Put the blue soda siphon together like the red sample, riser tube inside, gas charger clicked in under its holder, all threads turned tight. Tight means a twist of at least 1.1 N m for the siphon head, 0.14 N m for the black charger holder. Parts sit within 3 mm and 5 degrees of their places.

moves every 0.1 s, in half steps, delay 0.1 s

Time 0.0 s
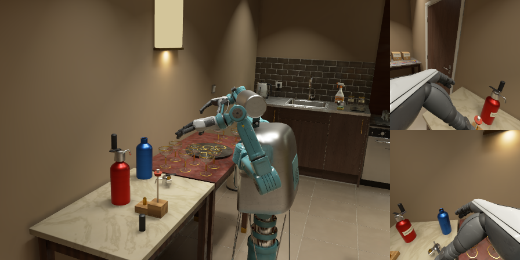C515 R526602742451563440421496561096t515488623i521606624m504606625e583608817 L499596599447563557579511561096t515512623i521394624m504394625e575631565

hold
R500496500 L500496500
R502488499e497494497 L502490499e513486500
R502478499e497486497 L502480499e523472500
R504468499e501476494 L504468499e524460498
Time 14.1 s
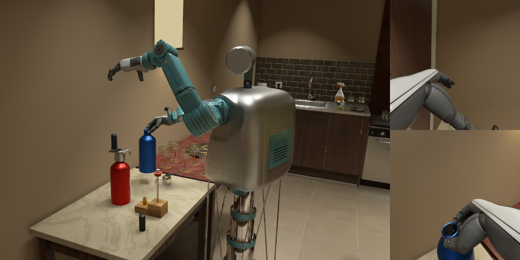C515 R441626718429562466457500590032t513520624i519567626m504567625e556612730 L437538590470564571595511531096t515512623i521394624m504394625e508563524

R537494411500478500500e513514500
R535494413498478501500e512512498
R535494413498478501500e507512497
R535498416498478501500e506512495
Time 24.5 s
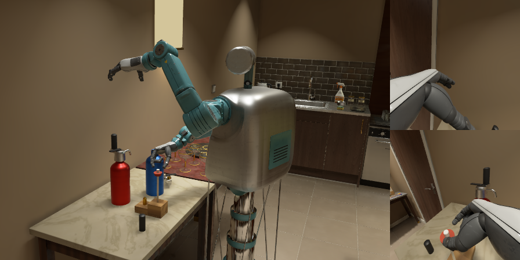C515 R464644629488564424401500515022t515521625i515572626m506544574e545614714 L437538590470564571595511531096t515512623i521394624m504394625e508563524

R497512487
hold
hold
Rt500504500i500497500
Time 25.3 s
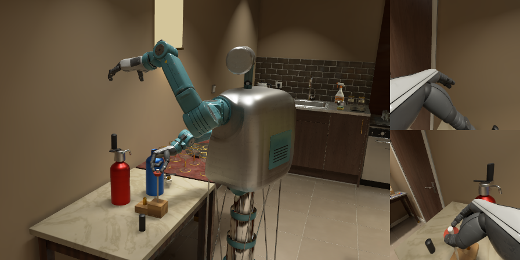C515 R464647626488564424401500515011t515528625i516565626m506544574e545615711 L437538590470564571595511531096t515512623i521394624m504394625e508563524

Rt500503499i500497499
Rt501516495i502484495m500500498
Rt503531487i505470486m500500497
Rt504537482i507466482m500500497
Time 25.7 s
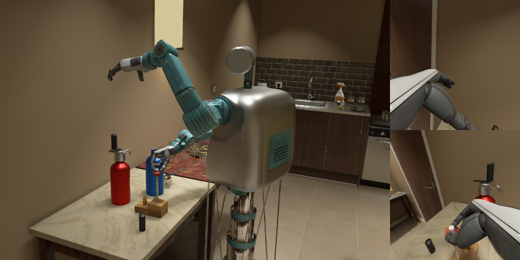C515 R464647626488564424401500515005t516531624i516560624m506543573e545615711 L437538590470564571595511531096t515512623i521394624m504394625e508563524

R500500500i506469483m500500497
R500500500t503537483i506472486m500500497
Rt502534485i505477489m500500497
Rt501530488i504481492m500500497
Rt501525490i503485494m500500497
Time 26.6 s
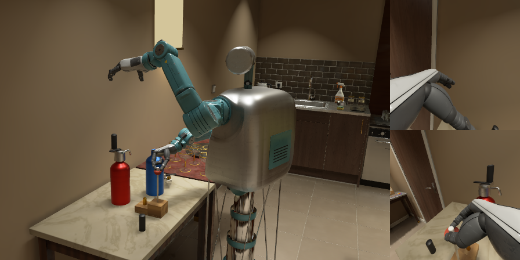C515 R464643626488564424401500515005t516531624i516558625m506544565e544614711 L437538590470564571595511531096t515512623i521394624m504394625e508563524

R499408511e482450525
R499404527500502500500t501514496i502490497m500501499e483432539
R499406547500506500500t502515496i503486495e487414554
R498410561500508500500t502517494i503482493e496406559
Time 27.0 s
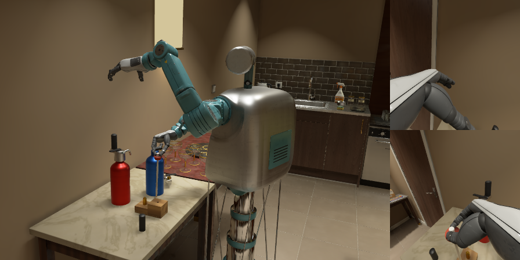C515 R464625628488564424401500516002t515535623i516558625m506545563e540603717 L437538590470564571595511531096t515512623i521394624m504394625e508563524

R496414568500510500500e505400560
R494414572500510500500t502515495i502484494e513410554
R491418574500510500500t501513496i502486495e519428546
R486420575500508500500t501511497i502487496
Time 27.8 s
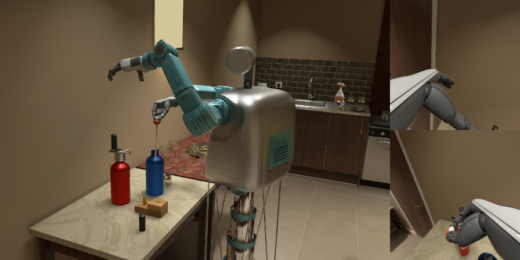C515 R459591658478564426404500529002t515535624i516558625m506545563e546573737 L437538590470564571595511531096t515512623i521394624m504394625e508563524

R482456592500510500500t501504499i501496499m500500501
R483466588500510500500t501502499i501497499m500499502e526482523
R486484573501510502500t500501499i500498499m500499504e523490520
R492508550m500499504e517504515
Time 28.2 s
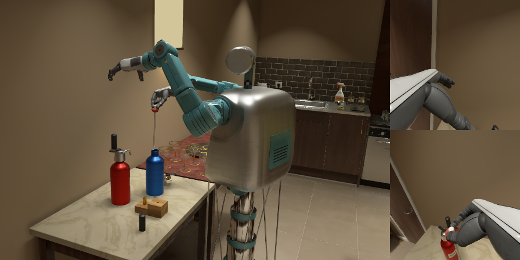C515 R455581677472564428407500536003t515534624i516559625m506545564e551568742 L437538590470564571595511531096t515512623i521394624m504394625e508563524

R494518528500504500500m500500504
Rt501506499i501494498m500500502
R498504501t501510498i501490497m500501499
Rt501513497i502488496m500500497
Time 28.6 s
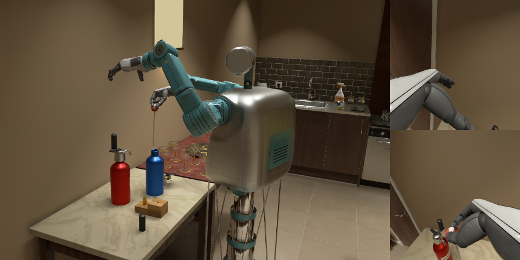C515 R454583685469564429408500540003t515533624i516558625m506544568e554569744 L437538590470564571595511531096t515512623i521394624m504394625e508563524

Rt501509497i501491497m500500497
R500502500t500502499i500498499m500500497
R501512494499500496500m500500499
R501526489497500493500m500500502
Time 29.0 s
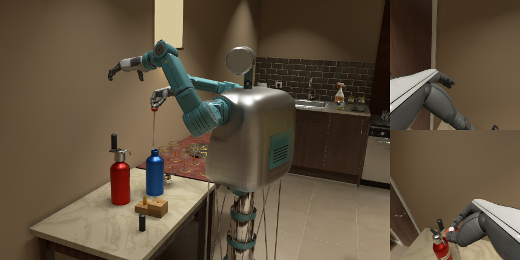C515 R454583685469564430408500540002t515534624i516558625m507544565e554569744 L437538590470564571595511531096t515512623i521394624m504394625e508563524

R501546489497500493500
R502562496t501504499i501496499
R500576500i501495499
R500586500t501505499m500500499e507542502
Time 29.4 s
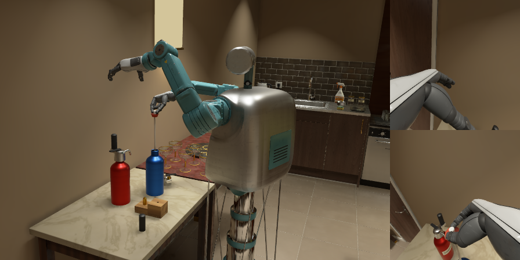C515 R454592683472564428408505540003t515534624i516559625m507544566e553574743 L437538590470564571595511531096t515512623i521394624m504394625e508563524

R500596500
R500600500
R500598500t500504499
R502592499t500503499i500496499m500500501
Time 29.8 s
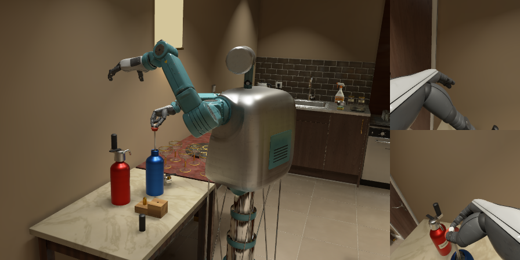C515 R454611683472564428408504540002t515534624i516558625m507544566e554584743 L437538590470564571595511531096t515512623i521394624m504394625e508563524

R500582500
R500570500m500500502e504534492
R500556500
R501544502
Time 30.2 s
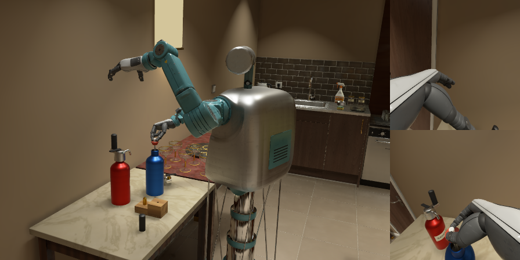C515 R454629683472564428408504540003t515534624i516558625m507544567e555594741 L437538590470564571595511531096t515512623i521394624m504394625e508563524

R500526500
R500510500
hold
hold
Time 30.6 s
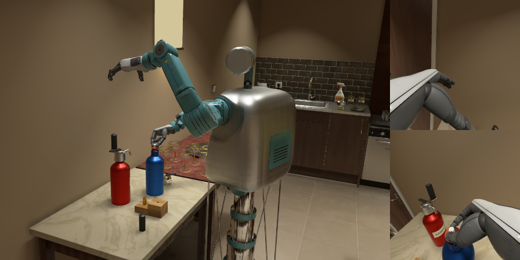C515 R454635683472564428408504540003t515534624i516558625m507544568e555597740 L437538590470564571595511531096t515512623i521394624m504394625e508563524

R498506501
R500514503501500502500
R501516502
R500512500t500502499i500498499
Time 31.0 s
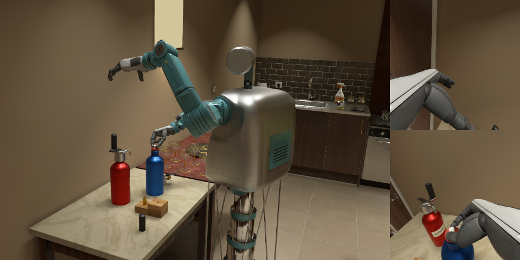C515 R454637683472564429408504540003t515534624i516558625m507544568e555598740 L437538590470564571595511531096t515512623i521394624m504394625e508563524

R500506500t500501500i500499500
Rt500499500i500501500
Rt500499500i500501500
Rt500498500i500502500
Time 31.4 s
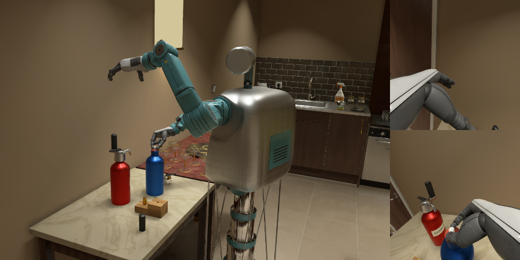C515 R454638683472564429408504540004t515532624i516559625m507544568e556599739 L437538590470564571595511531096t515512623i521394624m504394625e508563524

Rt500497500i499503500
Rt500496500i499505500
Rt500498500m500500502
Ri500503500m500499504
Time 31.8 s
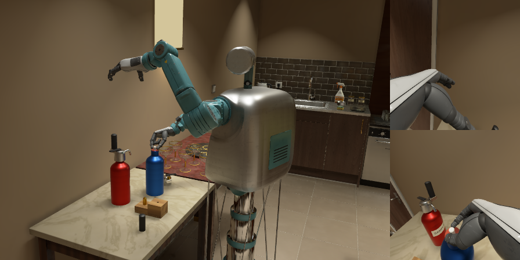C515 R454638683472564429408504540009t515529624i515563625m507544568e556599739 L437538590470564571595511531096t515512623i521394624m504394625e508563524

hold
Rt500498500i500503500m500499503
Rt500496500i500504500m499500502
Rm499500502
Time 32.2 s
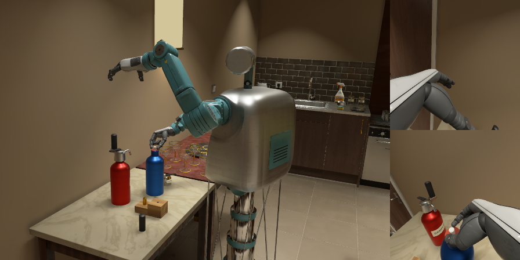C515 R454638683471564429408504540012t515528624i515566625m507543572e556599739 L437538590470564571595511531096t515512623i521394624m504394625e508563524

Rm500501502
hold
hold
R506476513
R513452528
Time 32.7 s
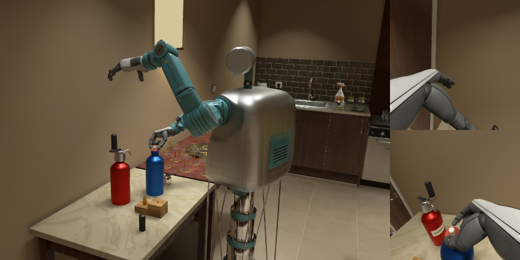C515 R454638683472564429408504540016t515525624i515569625m507544574e556599739 L437538590470564571595511531096t515512623i521394624m504394625e508563524

R531444542494498502500
R552454545487498506500e561474551
R574474548475498510500
R590494545469496512500
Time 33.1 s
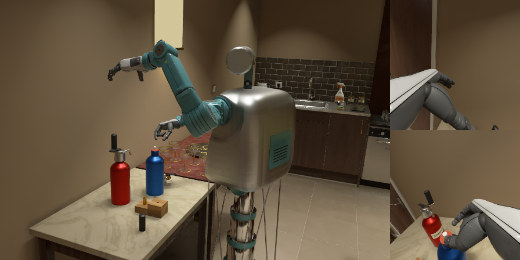C515 R462627691470559425408503539016t515525624i515569625m507544574e563594747 L437538590470564571595510531096t515512623i521394624m504394625e508563524

R596510543467498514500
R595514542469504515500e611526526
R594518543471512515500e615538512
R592520544476520514500e621544500
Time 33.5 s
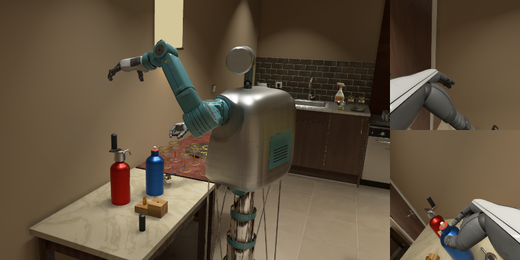C515 R481628701464537414408503540016t515525624i515569625m507544574e585597756 L437538590470564571595511531096t515512623i521394624m504394625e508563524

R588520539480526513500e607518499
R583520536484530513500e588488504
R580518533489534509500e577476503
R584518528491536505500
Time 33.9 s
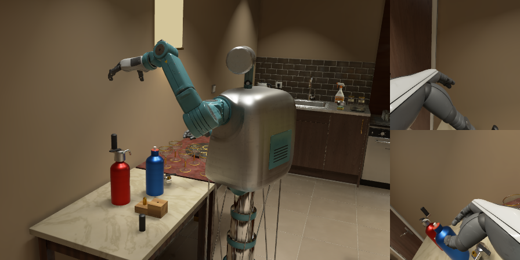C515 R498631710445522420418501557016t515525624i515569625m507544574e607600756 L437538590470564571595511531096t515512623i521394624m504394625e508563524

R590516520495536504500
R594514512500536503500
R590512507503536500500
R582510503503532497500
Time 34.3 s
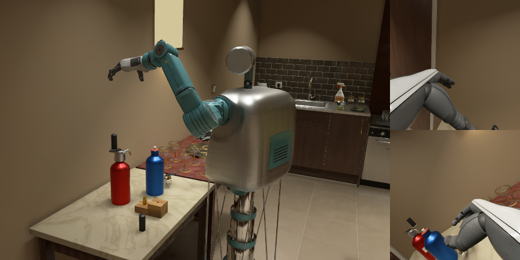C515 R517635714425519437436500577016t515525624i515569625m507544574e624597754 L437538590470564571595511531096t515512623i521394624m504394625e508563524

R555506502502520499500
R521502501500508500500
hold
hold
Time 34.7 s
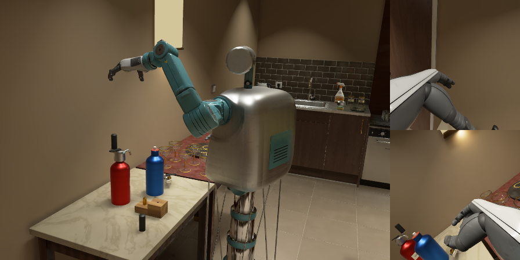C515 R526636715418521447446500584016t515525624i515569625m507544574e633595751 L437538590470564571595511531096t515512623i521394624m504394625e508563524

hold
hold
Li501500500
R500500500 Lm501500500
Li502500500m502500500
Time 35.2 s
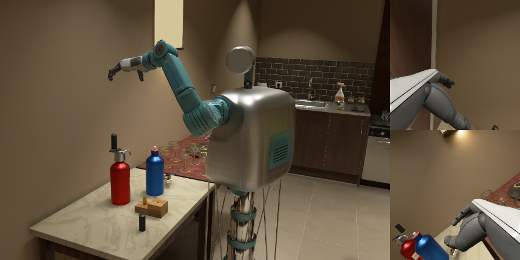C515 R526636715418521447446500584016t515525624i515569625m507544574e633595751 L437538590470564571595511531096t515512623i522395624m504394625e508563524

hold
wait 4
L502514524494506499500t500496501i500507501m500504500
L506530552490512498500t500491501i500513501m500510500
L505542573487518497500i501507501m500512500
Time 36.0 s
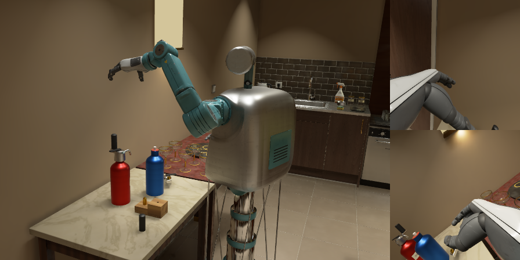C515 R526636715418521447446500584016t515525624i515569625m507544574e633595751 L437539591471564571595511529096t515511623i523397625m506395625e508563524

L507548582486520498500t500494500i501504500m500505500
L507552589485522497500t500495500i500503500m500505500
L508554593482524497500t500495501i500502500m500502500
L508556596482524497500t500483501i499507501m500509500
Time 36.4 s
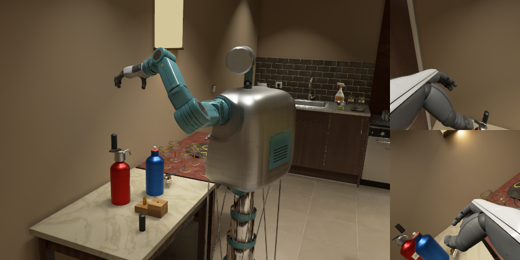C515 R526636715418521447446500584016t515525624i515569625m507544574e633595751 L439549608481572567598511515081t515501624i524407626m506405625e500561526

L508556596483524498500t500496500i500501500m500501500
L508556593485524497500t500489500i500506500m500506500
L508558593485522497500t500507499i500498499m501497500
L507562592483518498500
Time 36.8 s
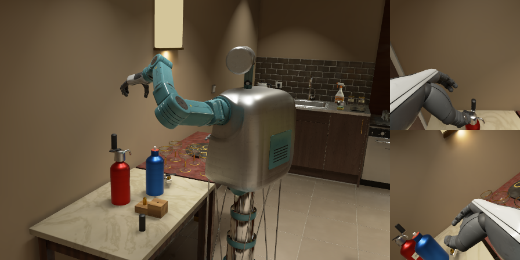C515 R526636715418521447446500584016t515525624i515569625m507544574e633595751 L441561627494580559599510496066t515491625i524411626m506410625e483559534

L507566592483516498500m500497500e363596623
L507568589484512500500
L509570588486510501500
L511572584486508501500
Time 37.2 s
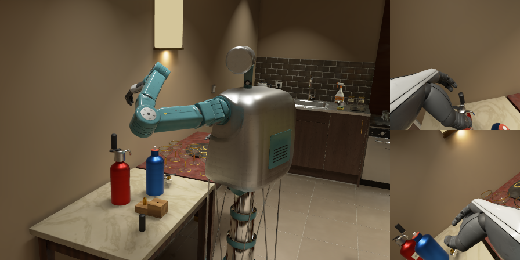C515 R525636715418521447446500584016t515525624i515569625m507544574e633595751 L442575646502587549598507484074t515497624i523409625m506408625e457575557

L511576581486506501500
L508578581486504501500
L507580579484504503500
L509578578485504504500
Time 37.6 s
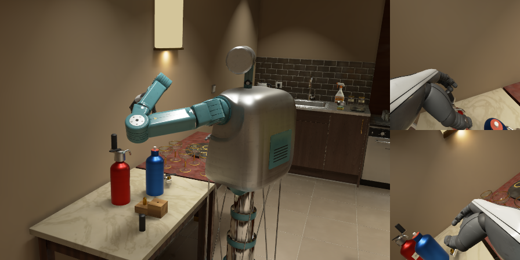C515 R526636715418521447446500584016t515525624i515569625m507544574e633595751 L444591662503592540598506479074t515498624i523409625m506408625e449586578

L511578578487502503500
L513582574487502503500
L515586570487502503500
L520588566487504503500e512532562
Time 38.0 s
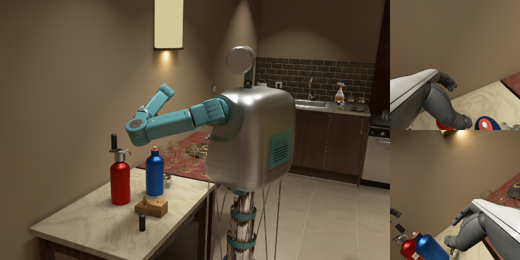C515 R526636715418521447446500584016t515525624i515569625m507544574e633595751 L446608678502595530597505476074t515498624i523409625m506408625e448595595

L525588562488504502500e514530558
L528590554488502502500
L530592550488502502500
L533594548488504502500
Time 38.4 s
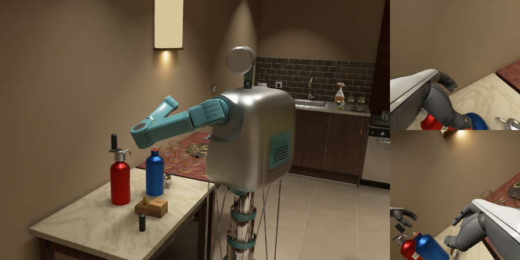C515 R526636715418521447446500584016t515525624i515569625m507544574e633595751 L451626691501598520596504474074t515498624i523409625m506408625e451602608

L535594546488504502500
L536596545488502502500
L536594545488502502500e537530552
L536596545488502502500e539526551
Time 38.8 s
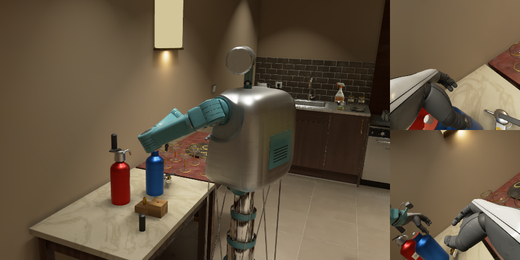C515 R526636715418521447446500584016t515525624i515569625m507544574e633595751 L458646700501599512596503471074t515498624i523409625m506408625e458610619

L534594545488502502500
L533592540490502500500
L528588534493502501500
L519580523496502501500
